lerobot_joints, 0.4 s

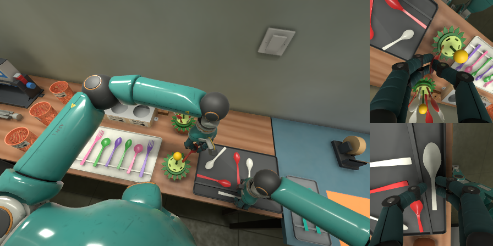R joints 69 97 -76 141 80 -67 -117, 280 -312 877, 0 1 -100, -100 1 0, 15, tips 0 -16 144, 12 15 146, -12 15 146. L joints 113 20 -71 88 -77 98 -147, 364 -95 1043, -3 8 -100, -51 86 8, 0, tips 0 6 144, 12 -4 146, -12 -3 146. Torso joints 471. Base. Camera 105 -93 1588, 54 10 -84, 25 -97 5
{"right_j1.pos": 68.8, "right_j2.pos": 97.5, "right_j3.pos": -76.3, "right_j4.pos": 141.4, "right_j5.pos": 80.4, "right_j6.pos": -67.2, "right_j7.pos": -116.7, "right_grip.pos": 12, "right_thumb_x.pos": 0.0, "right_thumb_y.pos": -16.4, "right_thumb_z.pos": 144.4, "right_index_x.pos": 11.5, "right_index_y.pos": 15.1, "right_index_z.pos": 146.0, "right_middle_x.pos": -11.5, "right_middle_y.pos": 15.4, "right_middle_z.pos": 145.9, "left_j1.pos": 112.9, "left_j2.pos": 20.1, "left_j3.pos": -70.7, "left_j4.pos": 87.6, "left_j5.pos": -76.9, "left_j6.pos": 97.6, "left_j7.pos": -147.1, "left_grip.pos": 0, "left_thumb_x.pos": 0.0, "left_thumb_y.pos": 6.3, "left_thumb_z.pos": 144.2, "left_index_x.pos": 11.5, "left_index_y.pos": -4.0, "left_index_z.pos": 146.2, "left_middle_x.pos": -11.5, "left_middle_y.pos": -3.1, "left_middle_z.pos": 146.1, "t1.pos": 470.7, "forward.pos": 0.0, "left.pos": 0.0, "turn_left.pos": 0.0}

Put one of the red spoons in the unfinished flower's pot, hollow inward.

{"right_j1.pos": 68.6, "right_j2.pos": 97.3, "right_j3.pos": -76.5, "right_j4.pos": 141.4, "right_j5.pos": 80.3, "right_j6.pos": -67.2, "right_j7.pos": -116.7, "right_grip.pos": 7, "right_thumb_x.pos": 0.0, "right_thumb_y.pos": -16.9, "right_thumb_z.pos": 145.7, "right_index_x.pos": 11.5, "right_index_y.pos": 15.5, "right_index_z.pos": 146.9, "right_middle_x.pos": -11.5, "right_middle_y.pos": 15.8, "right_middle_z.pos": 146.8, "left_j1.pos": 111.4, "left_j2.pos": 20.9, "left_j3.pos": -71.5, "left_j4.pos": 90.1, "left_j5.pos": -77.9, "left_j6.pos": 96.5, "left_j7.pos": -146.1, "left_grip.pos": 0, "left_thumb_x.pos": 0.0, "left_thumb_y.pos": -12.8, "left_thumb_z.pos": 133.1, "left_index_x.pos": 11.5, "left_index_y.pos": 15.6, "left_index_z.pos": 136.2, "left_middle_x.pos": -11.5, "left_middle_y.pos": 15.7, "left_middle_z.pos": 136.1, "t1.pos": 470.5, "forward.pos": 0.0, "left.pos": 0.0, "turn_left.pos": 0.0}
